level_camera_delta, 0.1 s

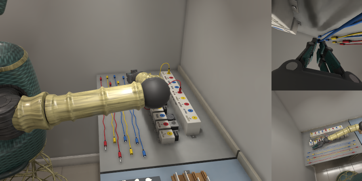R -33 745 1438, -28 40 87, -95 -1 -30, 12. Base. Camera 810, 0 51 86, 100 -1 0

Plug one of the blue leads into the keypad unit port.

R509468492497475499488 B500500500
